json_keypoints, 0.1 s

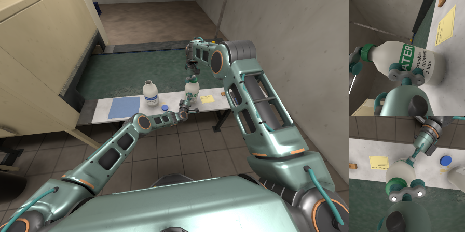R 721 -196 208, 0 -4 -100, -35 94 -4, 0. L 686 -196 92, 88 -47 0, -1 -2 -100, 0. Camera 120 -9 716, 55 -7 -83, -13 -99 0
{"right": {"points": [721.3, -191.4, 328.4, 724.3, -205.7, 208.9, 717.4, -187.0, 208.1]}, "left": {"points": [579.7, -139.8, 91.6, 685.7, -196.3, 82.1, 685.8, -195.9, 102.1]}}

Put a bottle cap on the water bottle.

{"right": {"points": [728.0, -192.3, 327.5, 727.2, -204.7, 207.7, 724.8, -184.8, 207.4]}, "left": {"points": [580.3, -140.8, 91.7, 686.1, -197.2, 81.2, 686.4, -196.9, 101.2]}}
